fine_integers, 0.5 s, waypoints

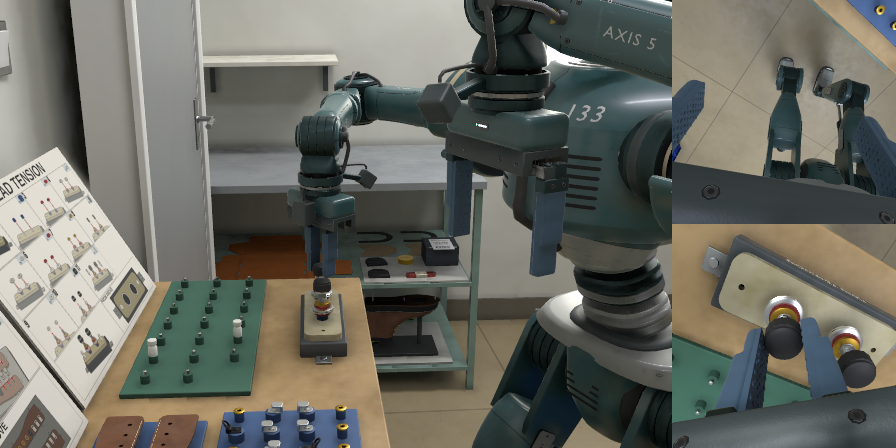R 301 -299 99, 1 0 -100, -28 96 0, 26. L 359 211 301, 0 0 -100, 0 -100 0, 110. Base. Camera 772 729 518, -42 -86 -30, -90 44 -1
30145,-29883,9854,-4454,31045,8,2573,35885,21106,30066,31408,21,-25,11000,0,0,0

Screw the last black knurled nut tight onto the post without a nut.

30145,-29887,9854,14102,28036,106,1783,35882,21112,30049,31408,21,-26,11000,-8,-22,-3
